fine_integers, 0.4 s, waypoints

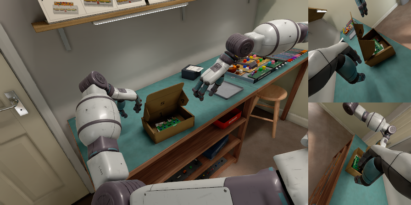R 611 -55 980, 24 3 -97, 16 99 7, 42, tips 21 27 153, 30 89 155, 6 89 154. L 814 259 929, 18 -7 -98, 5 100 -6, 42, tips 22 -27 153, 30 -89 155, 6 -89 155. Base. Camera 159 499 1431, 72 -42 -56, -57 -82 -11
61085,-5490,98049,2435,28873,682,4167,2076,2689,15315,2992,8876,15461,563,8916,15420,81386,25946,92891,601,29609,-953,4190,2168,-2666,15294,2962,-8931,15459,620,-8861,15476,0,0,0

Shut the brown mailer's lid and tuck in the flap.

61712,-5674,98847,2511,29610,624,4186,2085,2678,15317,2950,8940,15477,561,8924,15416,82942,16894,92119,285,31492,116,4265,2170,-2679,15295,2959,-8951,15463,622,-8879,15482,-2,-2,0
